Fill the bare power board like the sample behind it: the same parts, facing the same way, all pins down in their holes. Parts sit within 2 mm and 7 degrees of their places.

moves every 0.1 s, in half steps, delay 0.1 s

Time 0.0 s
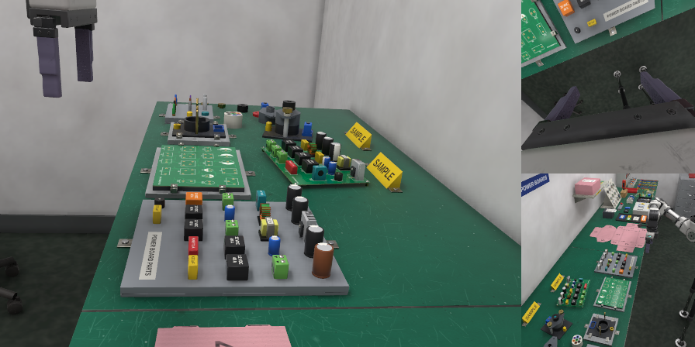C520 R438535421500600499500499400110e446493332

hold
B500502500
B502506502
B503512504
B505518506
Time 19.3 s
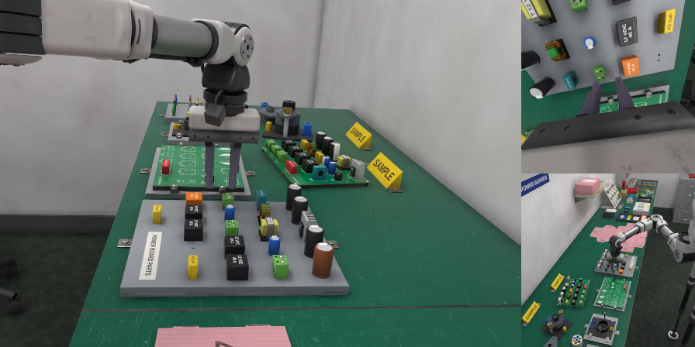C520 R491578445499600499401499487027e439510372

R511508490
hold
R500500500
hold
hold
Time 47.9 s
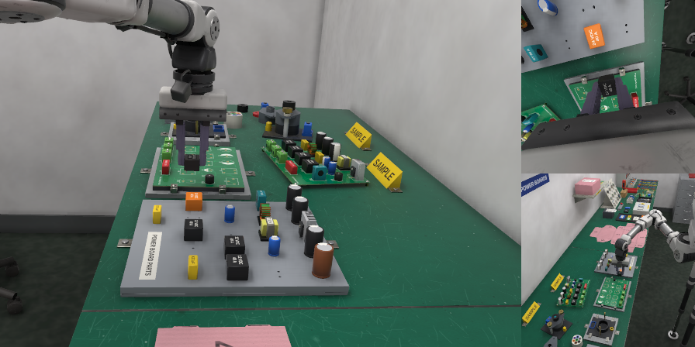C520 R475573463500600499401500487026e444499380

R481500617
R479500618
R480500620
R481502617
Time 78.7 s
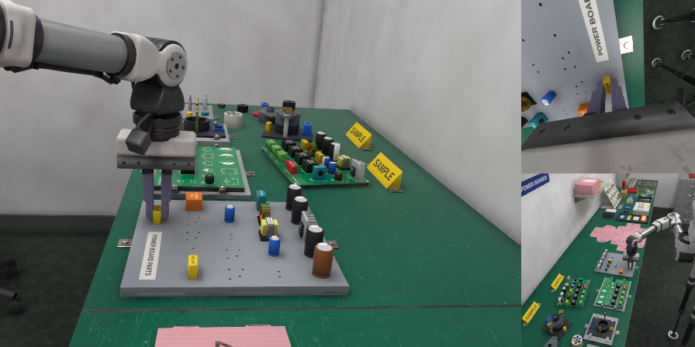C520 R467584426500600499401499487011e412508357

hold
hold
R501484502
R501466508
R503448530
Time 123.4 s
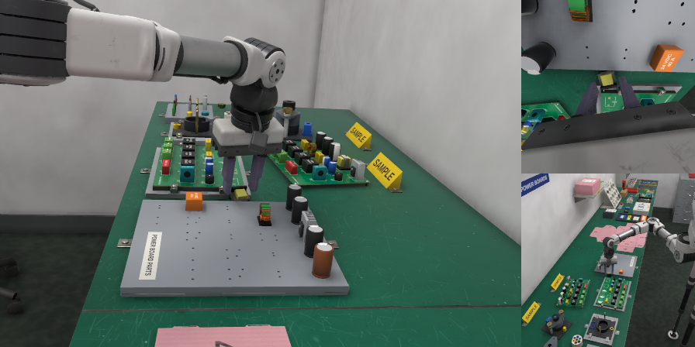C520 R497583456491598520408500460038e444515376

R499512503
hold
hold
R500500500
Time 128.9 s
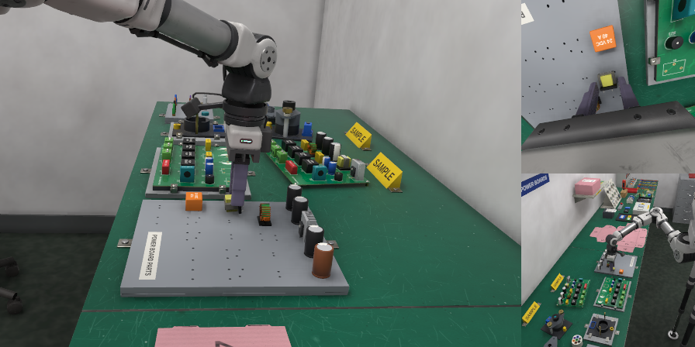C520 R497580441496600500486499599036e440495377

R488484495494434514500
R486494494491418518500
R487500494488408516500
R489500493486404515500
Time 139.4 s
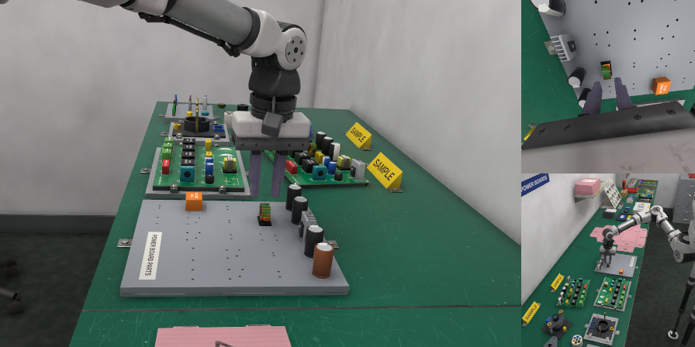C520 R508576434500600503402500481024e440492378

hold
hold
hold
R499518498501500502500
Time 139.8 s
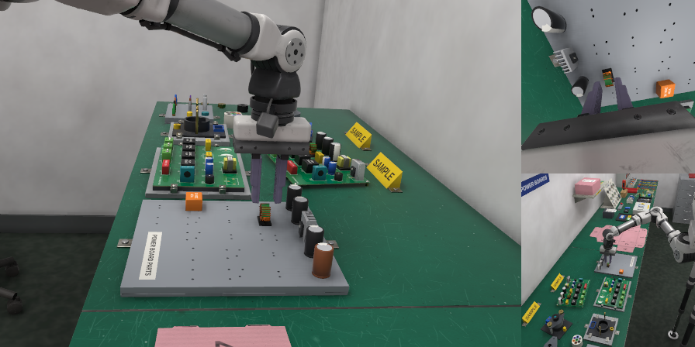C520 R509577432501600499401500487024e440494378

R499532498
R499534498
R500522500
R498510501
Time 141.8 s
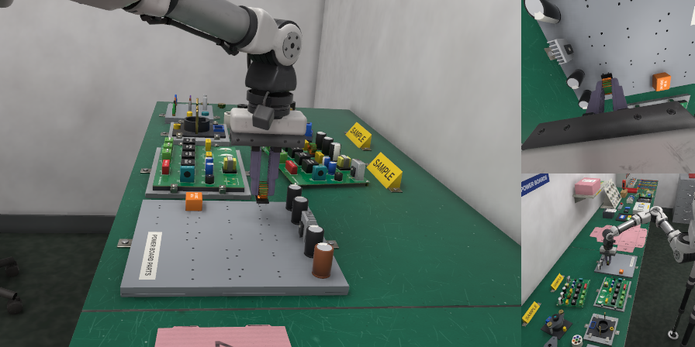C520 R506571439500600499401500488014e441493379

R451490623
R448496626
R448498626
R448500626e552514565
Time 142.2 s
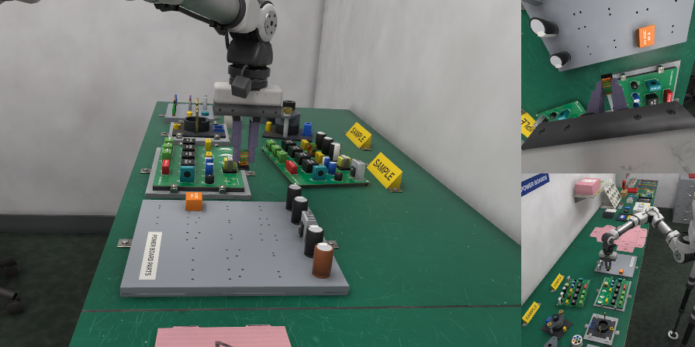C520 R497569461500600499401500487014e448491387

R450502625e556530568
R449502623
R451500621
R454504613
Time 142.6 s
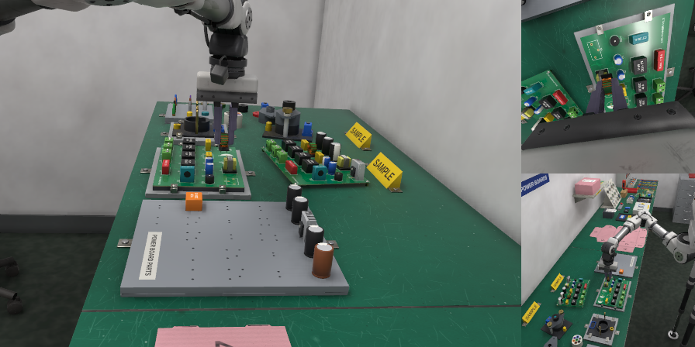C520 R487569486500600499401500487014e459495402

R464522589
R475536560
R487540531
R495532512
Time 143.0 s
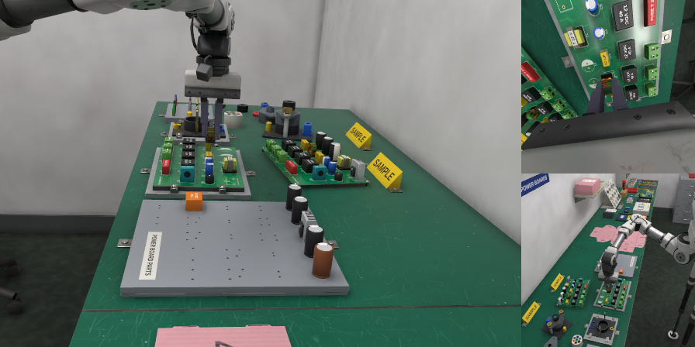C520 R479573505500600499401500487014e465496417

R499518503
hold
hold
hold
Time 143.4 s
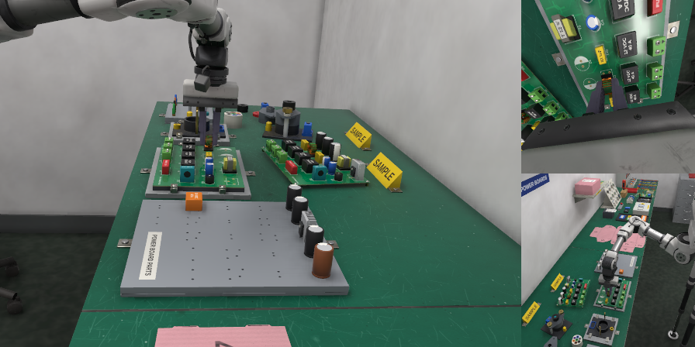C520 R478577507500600500401500487014e466498419

R501506497
R501512497
R500514500
R500512500
R500512500
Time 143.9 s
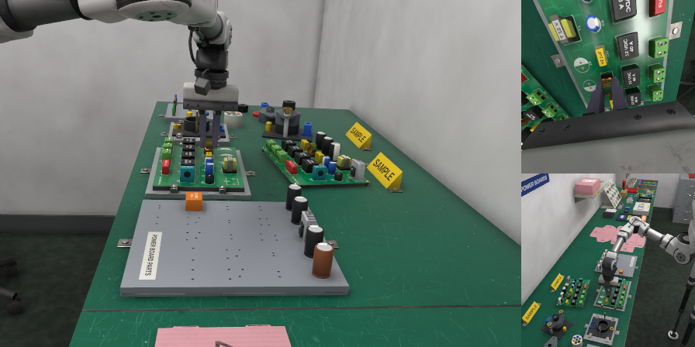C520 R478579506500600500401500487014e467499419

R500512500
hold
hold
R500500500
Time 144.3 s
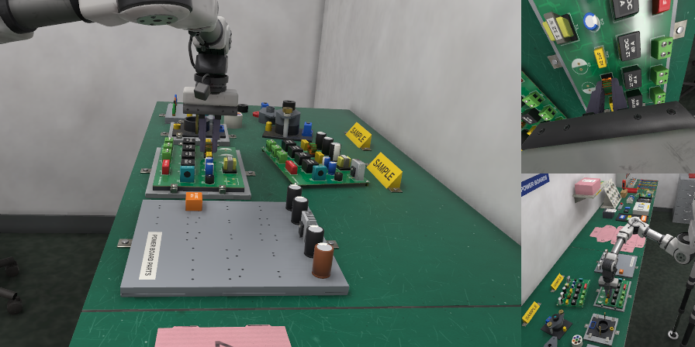C520 R478581506500600500401500487014e467500419

hold
R500500500500498500510
R500500500500498500506
R500500500500500500500
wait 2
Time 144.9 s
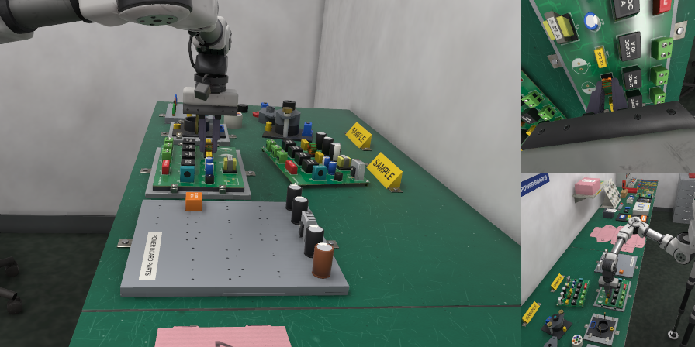C520 R478581506500600500401500487018e467500419

hold
hold
hold
R500484500
R500470500
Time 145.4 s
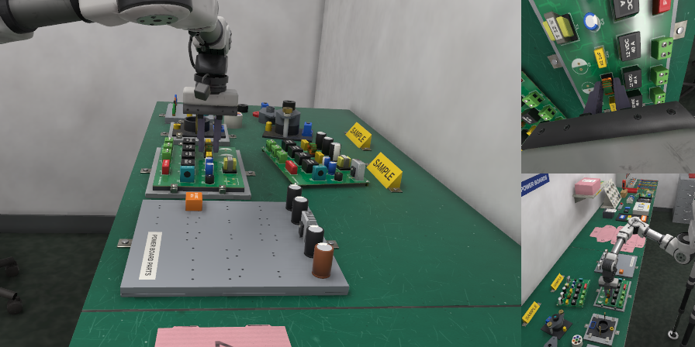C520 R478581506500600500401500487020e467500419

R501460497
R504464492
R515476474
R526492452
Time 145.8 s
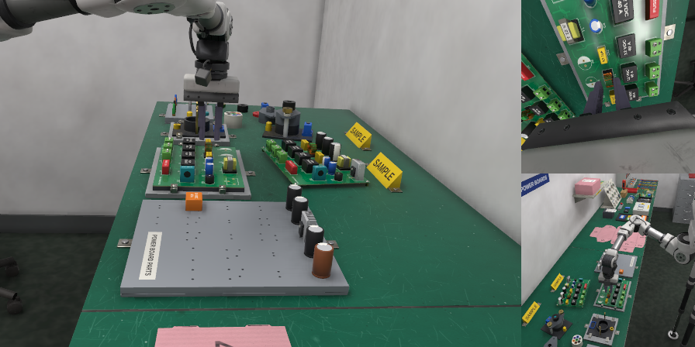C520 R479574505500600500401500487020e466497418

R541500424
R552500406500500500509
R556500394
R558500391
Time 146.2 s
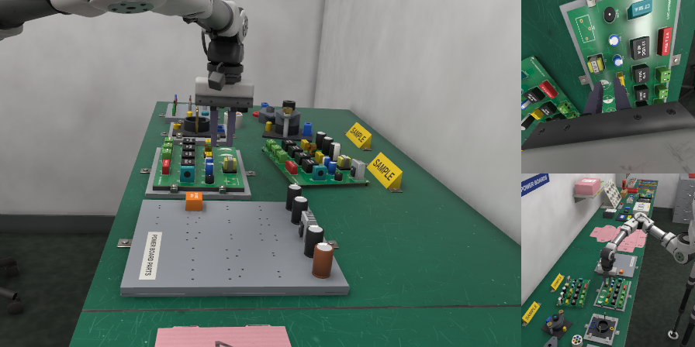C520 R488573489500600500401500487020e462497407

R559500389
R559500391
R559500391
R559500391
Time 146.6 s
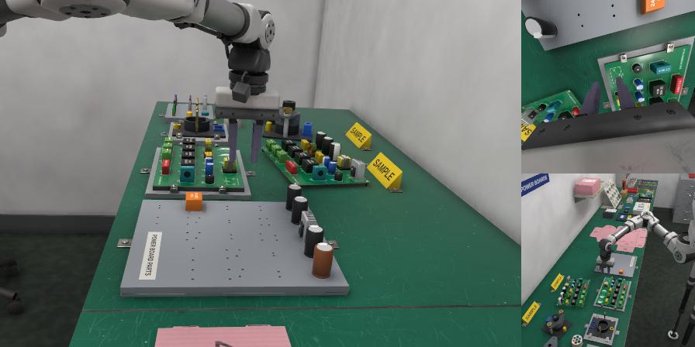C520 R499573467500600500401500487029e454498392

R559500389
R559500389
R559500391
R558502391
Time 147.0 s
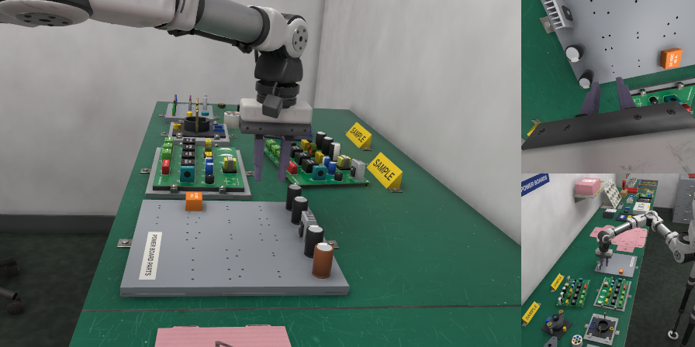C520 R511573444500600500401500487029e447500383

R555504396
R550508406
R537512431
R524512457
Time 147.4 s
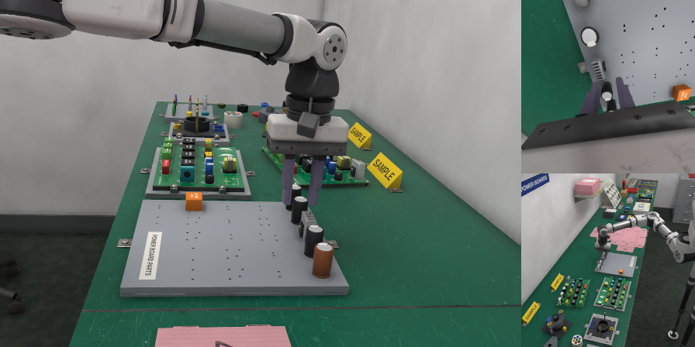C520 R522574424499600500401499487029e445503379

R511508482
hold
hold
R500500500
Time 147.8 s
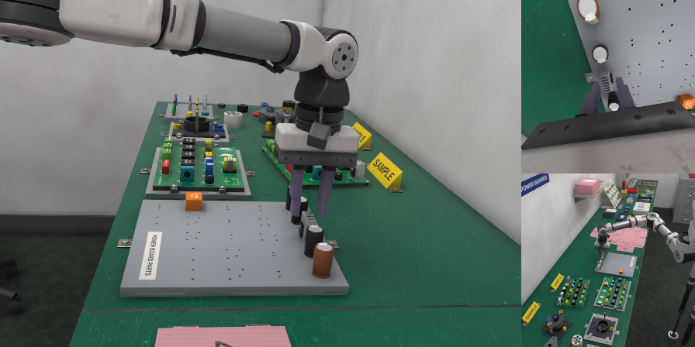C520 R524576420500600500401500487029e445505379

hold
R500510500
R500520500
R501530502
R501530502
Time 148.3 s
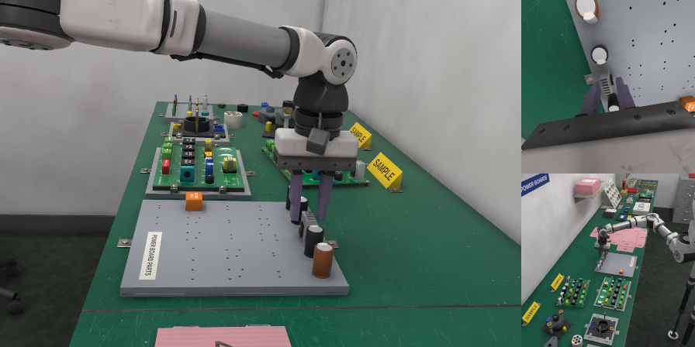C520 R524578420500600500401500487029e445506378

R500522500
R500514500
hold
hold
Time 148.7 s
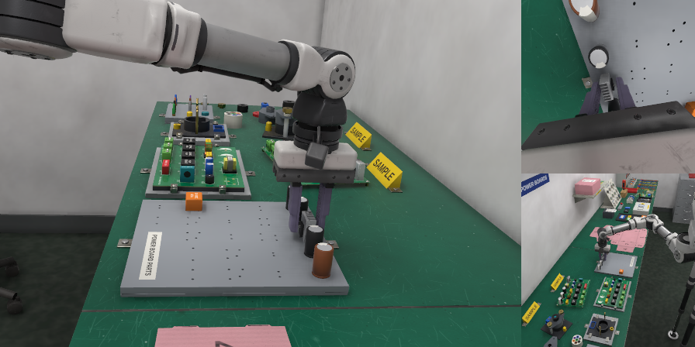C520 R524582420500600500401500487029e445508379

hold
R500500500500500500471
hold
hold
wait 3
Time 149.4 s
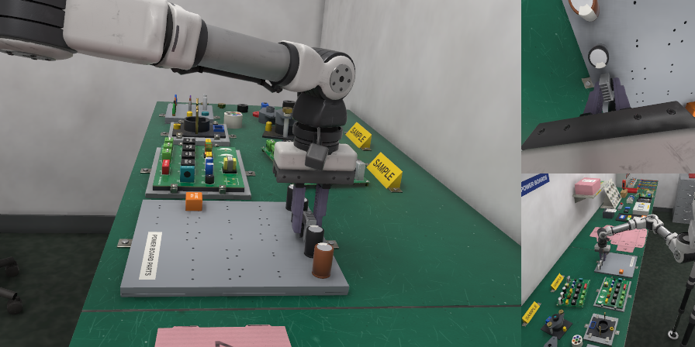C520 R524583420500600500401500487019e445508379

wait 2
R500484500
R500466500
R498440501
R496426506
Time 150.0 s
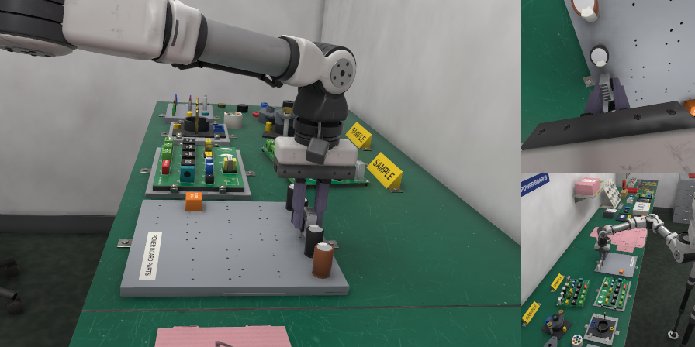C520 R524580420500600500401500487018e445507379

R486438523
R473462546
R456486573
R443494592
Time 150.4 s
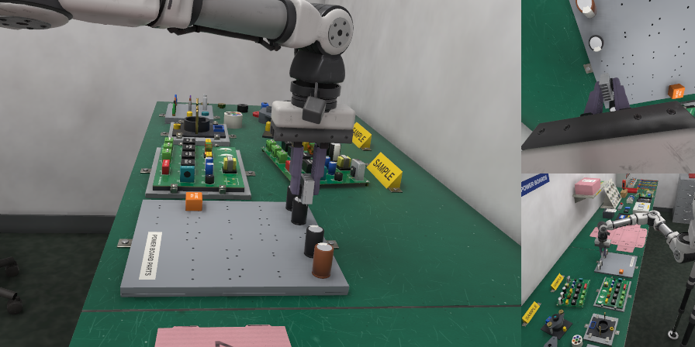C520 R521568425500600500401500487018e444500379

R436500602
R435502605
R435504605
R435510605
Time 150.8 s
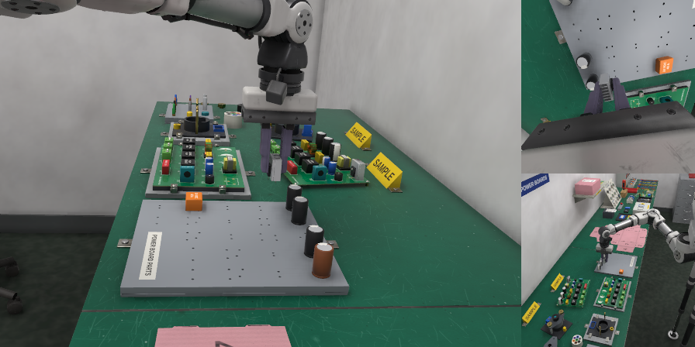C520 R509567445500600499401500487018e445497382

R439528599
R445546589
R458548566
R474536542
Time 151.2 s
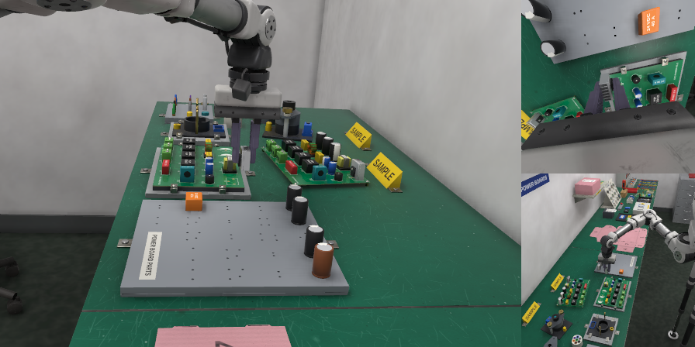C520 R497573465500600499401500487018e451497389

R490518520
hold
hold
hold
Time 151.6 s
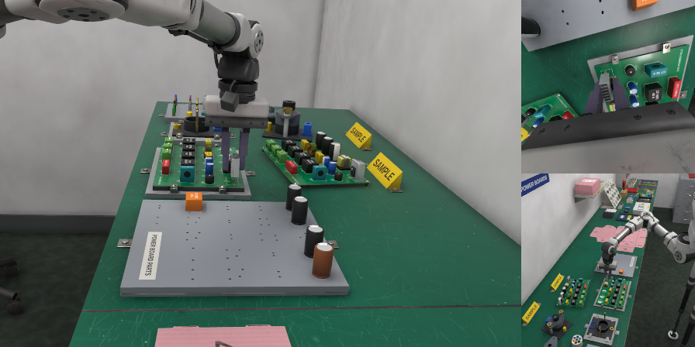C520 R494578470500600500401500487018e454499392

R499504498
R499510498
R500514500
R500514500
R500512500
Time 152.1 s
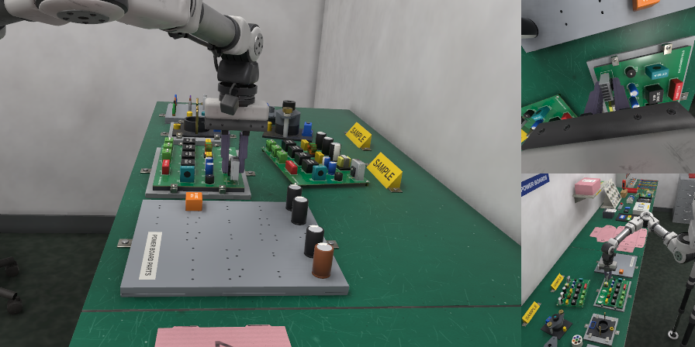C520 R494580470500600500401500487018e454500392

R500510500
R500508500
hold
hold
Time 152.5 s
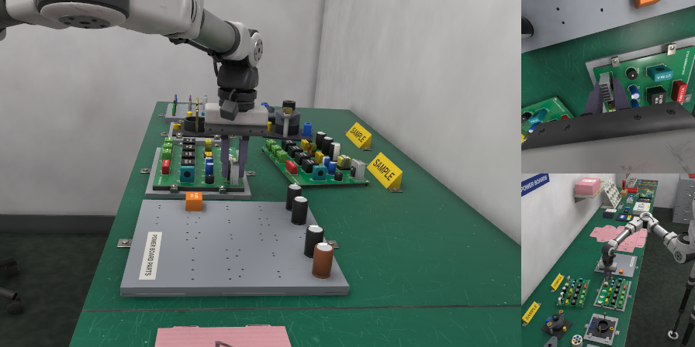C520 R494581470500600500401500487018e454501392

R500502500500500500510
R499502498500500500508
hold
hold
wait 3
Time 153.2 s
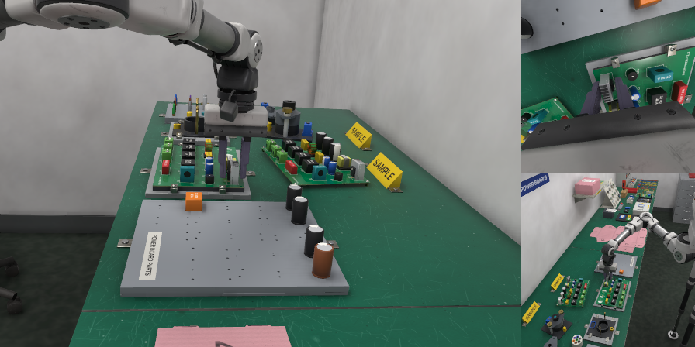C520 R493582470500600500401500487026e454501391

hold
R501484502
R500468500
R502456499
R504458494
R518472484
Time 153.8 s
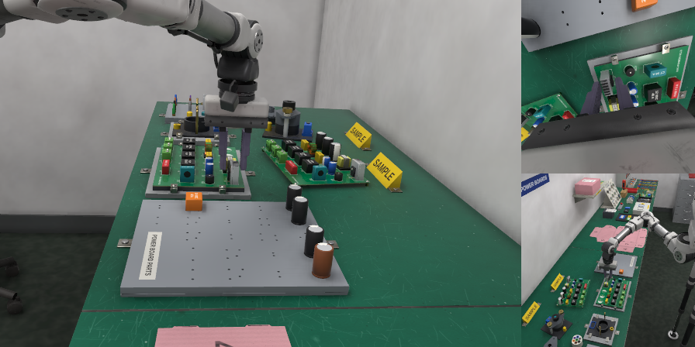C520 R494576470500600500401500487026e453498391

R533490473500500500508
R551500456
R564502444
R570500438
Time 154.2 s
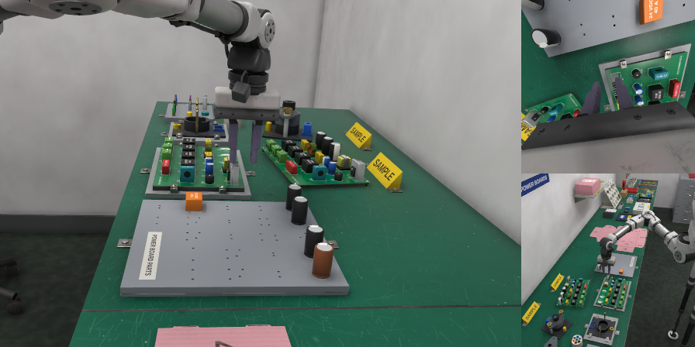C520 R500573465500600500401500487026e452497390

R572500437
R569502440
R563506446
R546510460
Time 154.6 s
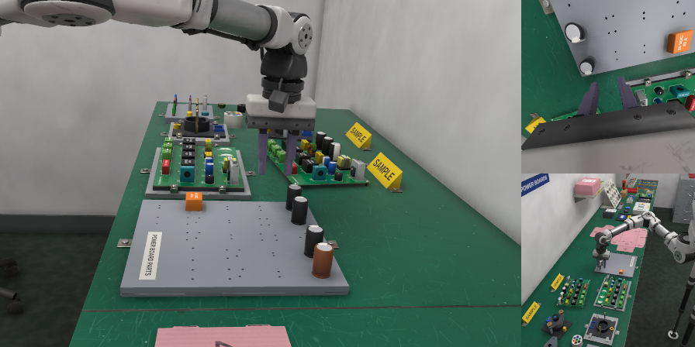C520 R514573452499600500401499487034e452500388

R529512474
R513508487
R505502496
hold
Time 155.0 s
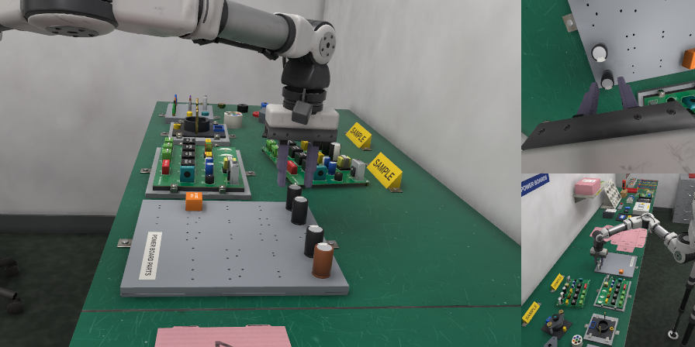C520 R521575446500600500401500487034e452503388

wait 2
R501514502
R501528502
R499532503498500501500
R500522500
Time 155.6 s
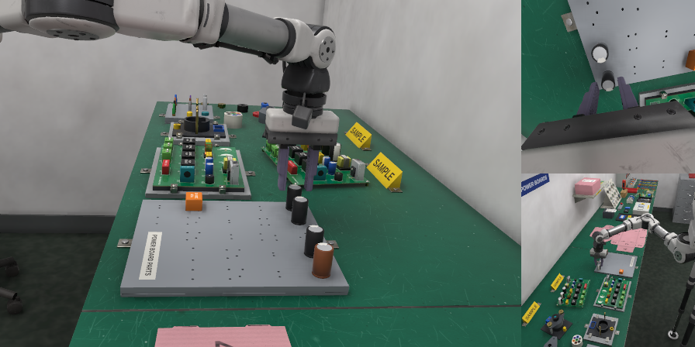C520 R521577447500600500401500487034e453504388

hold
hold
R498500501
R498500501500500500466
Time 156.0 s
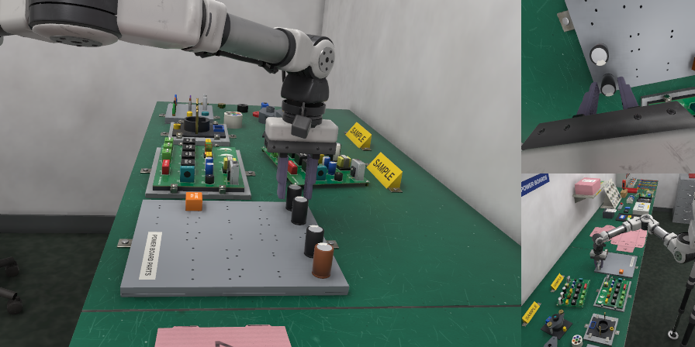C520 R521580446500600499401500487034e453505389

hold
hold
hold
hold
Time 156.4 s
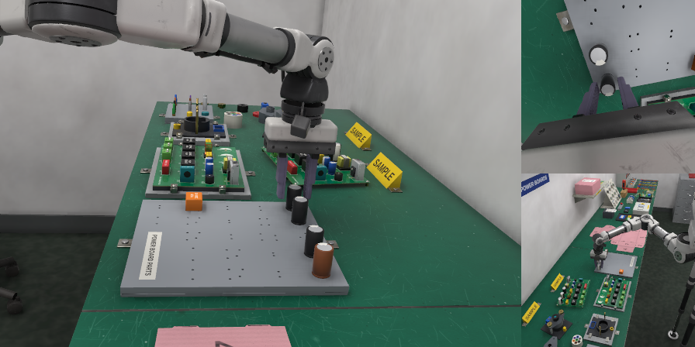C520 R521580447500600499401500487030e453505389

hold
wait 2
R499484504
R495470512
R485464532
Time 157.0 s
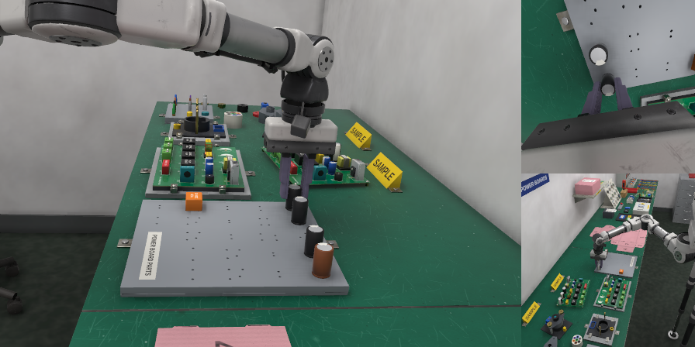C520 R521579447500600499401499487023e453505389

R473470555
R463482581
R455492596
R451500604
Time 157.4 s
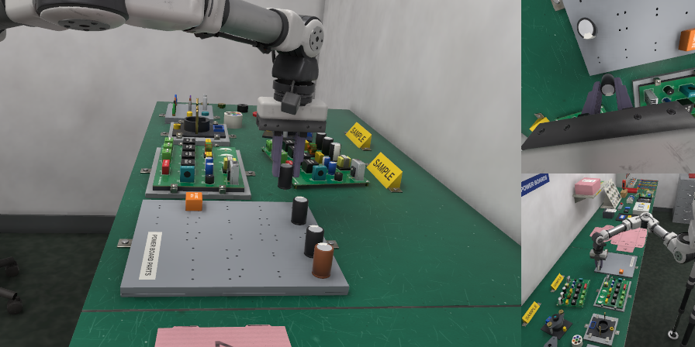C520 R516573457500600499401500487023e455501392

R451500604
R449500604
R449500604
R450500606
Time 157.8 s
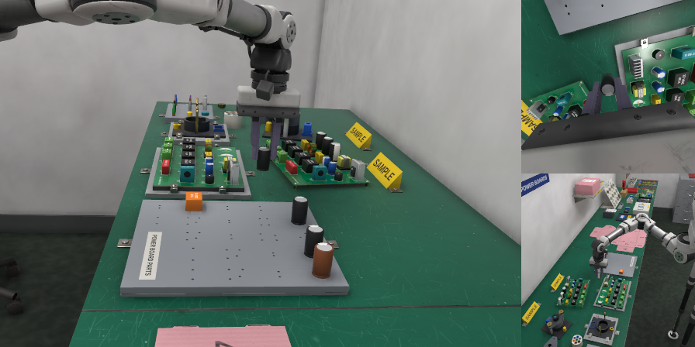C520 R506573478500600499401500487023e460499402

R452500606
R451500604
R451500602
R454502599
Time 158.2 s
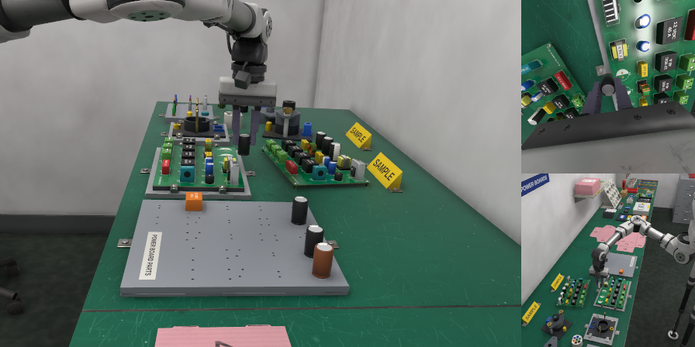C520 R496573500500600499401500487023e466499416

R459504589
R470508564
R481510540
R492506520
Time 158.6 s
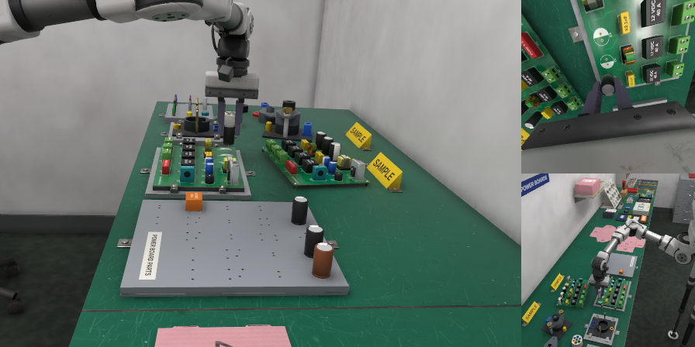C520 R488574518500600499401500487023e469500431

hold
hold
hold
R500506500
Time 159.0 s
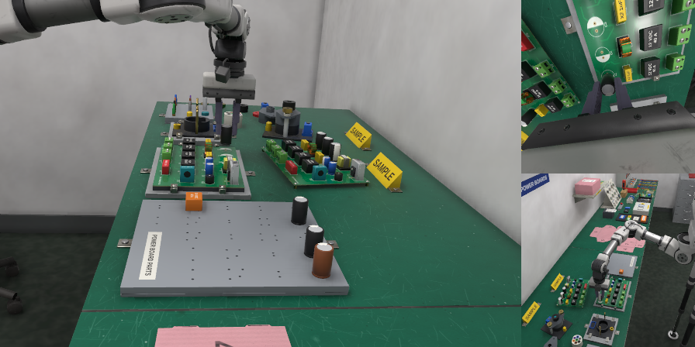C520 R487575520500600499401500487023e469500433

R500510500
R500514500
R500512500
R500512500
